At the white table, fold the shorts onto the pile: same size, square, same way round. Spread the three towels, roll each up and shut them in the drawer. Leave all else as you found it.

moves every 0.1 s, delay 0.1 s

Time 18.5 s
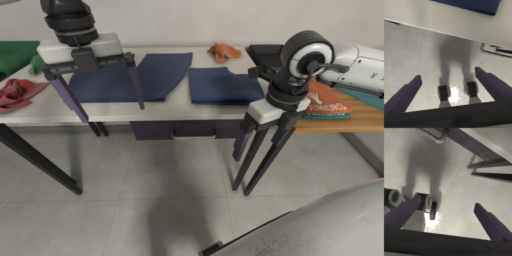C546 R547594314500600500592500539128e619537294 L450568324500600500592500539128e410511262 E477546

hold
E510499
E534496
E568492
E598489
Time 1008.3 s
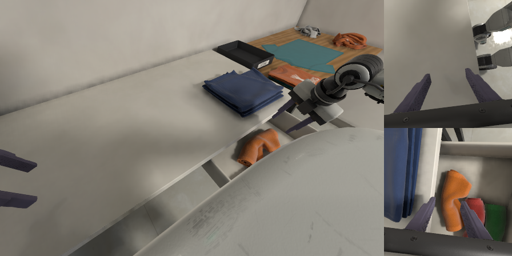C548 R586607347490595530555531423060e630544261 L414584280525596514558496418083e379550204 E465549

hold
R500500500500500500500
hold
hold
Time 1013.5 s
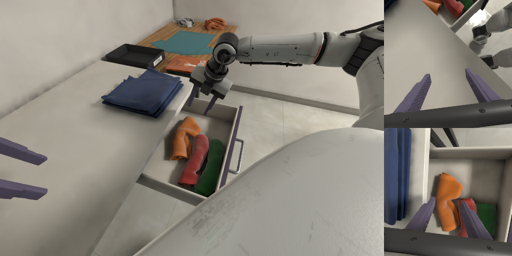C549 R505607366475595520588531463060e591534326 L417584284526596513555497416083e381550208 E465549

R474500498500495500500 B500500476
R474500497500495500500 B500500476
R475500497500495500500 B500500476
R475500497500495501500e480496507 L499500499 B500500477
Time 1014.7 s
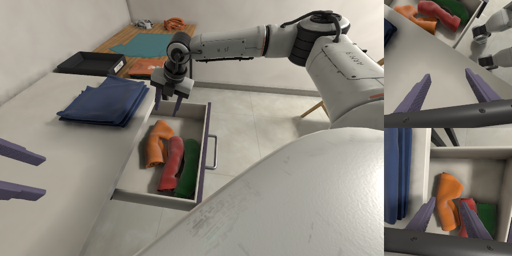C549 R473606362472595514594530482060e564532335 L416584283526596513555497416083e380550208 E465549

R480500494500496501500 L499500499500499500500 B500500481
R481500494500496501500 B500500482
R482500494500497500500 B500500483
R482500493500497500500 L499500499 B500500484
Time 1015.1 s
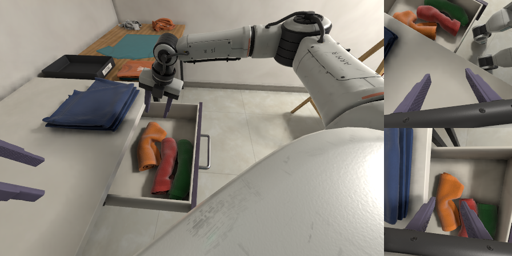C548 R464606359471595513594531488060e557532336 L416584283526596514555497417083e380550207 E465549

R482500494500496500500 B500500484
R484500494500496500500 B500500485
R485500495500497500500 L500500499 B500500486
R485500494500497500500 L499500498500499500500 B500500486
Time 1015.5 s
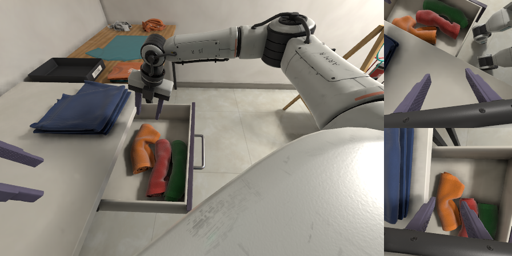C549 R456606356471595511595530493060e550533336 L415584283526596514556497417083e380550207 E465549

R486500494500497500500 B500500487
R487500495500498501500 L499500499 B500500488
R487500495500498501500e488498499 L499500499 B500500489
R488500495500498500500 L499500498 B500500490
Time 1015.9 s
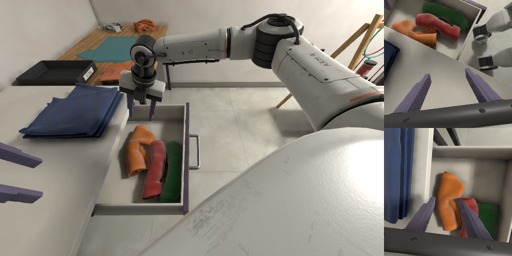C549 R450606354470595510595531497060e544533336 L415584282526596514556497417083e380550206 E465549

R489499495500497500500 L499500498 B500500491
R491500495 L499500498500499500500 B500500492
R491500496500498500500 L499500499 B500500493
R492500496 L499500499 B500500494
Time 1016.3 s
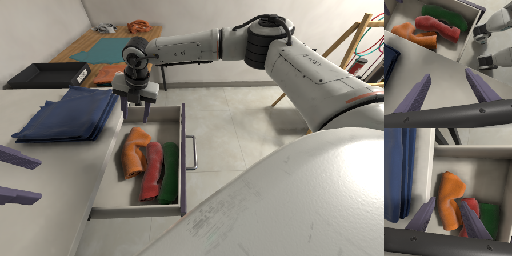C549 R445607352469595508595531500060e540533335 L415585281525596514557497418083e380550205 E465549

R493500496500499500500 L499500499 B500500494
R494500497500499500500 L499500498 B500500495
R495500498500499500500 B500500496
R496500498500499500500 L499500498500499500500
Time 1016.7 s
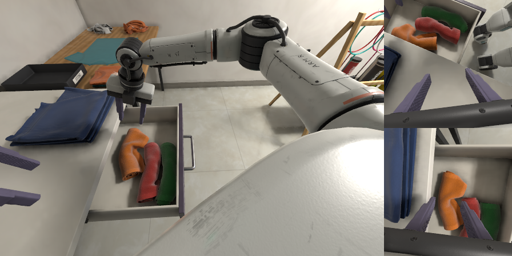C549 R442607350469595508595531502060e537534335 L414585281525596514557497418083e380550204 E465549

R496500498 B500500499
R494500496501498500500 L499500499
R493500494 L499500499 B502500499
R497500493500499500500 L499500499 B505500500
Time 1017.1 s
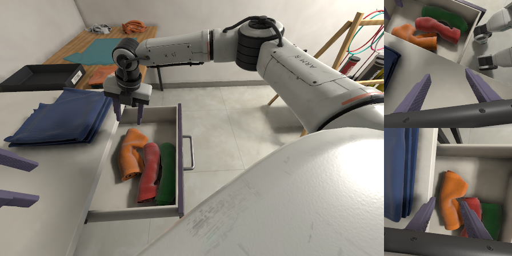C549 R440607349469595508595530504060e535534334 L414585280525596514558497418083e379550204 E465549

R502500492 L499500499 B508500500
R505500491 B511500500
R507500491 B513500500
R507501491 B513500500
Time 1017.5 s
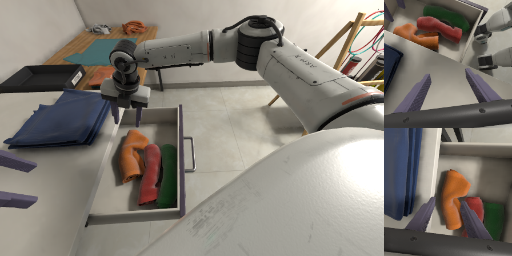C548 R441607345469595507595531505060e536533335 L414585280525596514558497418083e379550204 E465549

R507501491 B511500500
R505500492 B509500500
R503499495 B506500500
hold
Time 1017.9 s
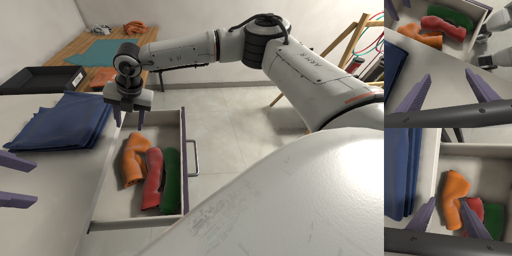C549 R443607342469595507595531505060e538533335 L414585280525596514558497418083e379550203 E465549

R501500499
hold
hold
hold
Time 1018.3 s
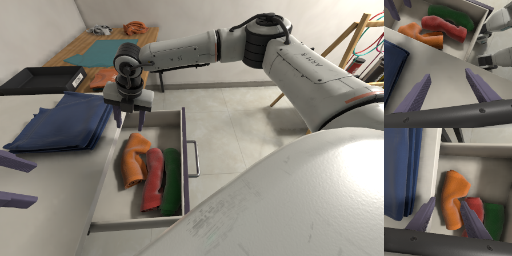C548 R443607341469595507595531505060e539533335 L414585280525596514558497418083e379550203 E465549

E508500
E532500
E565500
E595500
